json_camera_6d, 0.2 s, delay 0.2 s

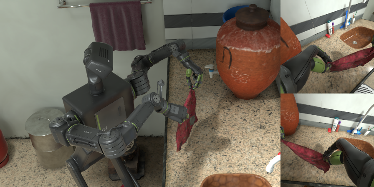R 193 108 1892, 22 39 89, 95 12 -29, 0, tips 15 39 125, 23 46 124, 7 52 126, -10 43 56, -22 42 51. L 268 -33 2052, -8 97 23, -94 -15 30, 0, tips 15 -38 124, 24 -52 126, 7 -53 125, -10 -41 65, -21 -39 59. Camera 2413, -10 -77 -63
{"right": {"position": [0.193, 0.108, 1.892], "rotation": [0.225, -0.913, 0.341, 0.948, 0.125, -0.292], "gripper": 0.000, "thumb": [0.015, 0.039, 0.125], "index": [0.023, 0.046, 0.124], "middle": [0.007, 0.052, 0.126], "ring": [-0.010, 0.043, 0.056], "little": [-0.022, 0.042, 0.051]}, "left": {"position": [0.268, -0.033, 2.052], "rotation": [-0.327, 0.191, -0.926, -0.942, -0.146, 0.302], "gripper": 0.000, "thumb": [0.015, -0.038, 0.124], "index": [0.024, -0.052, 0.126], "middle": [0.007, -0.053, 0.125], "ring": [-0.010, -0.041, 0.065], "little": [-0.021, -0.039, 0.059]}}

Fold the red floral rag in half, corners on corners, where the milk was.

{"right": {"position": [0.193, 0.108, 1.892], "rotation": [0.225, -0.913, 0.340, 0.948, 0.125, -0.293], "gripper": 0.000, "thumb": [0.016, 0.053, 0.120], "index": [0.022, 0.042, 0.122], "middle": [0.006, 0.044, 0.122], "ring": [-0.011, 0.044, 0.055], "little": [-0.021, 0.042, 0.051]}, "left": {"position": [0.268, -0.034, 2.052], "rotation": [-0.326, 0.191, -0.926, -0.942, -0.146, 0.302], "gripper": 0.000, "thumb": [0.015, -0.039, 0.124], "index": [0.024, -0.051, 0.125], "middle": [0.007, -0.053, 0.125], "ring": [-0.010, -0.041, 0.065], "little": [-0.021, -0.039, 0.058]}}
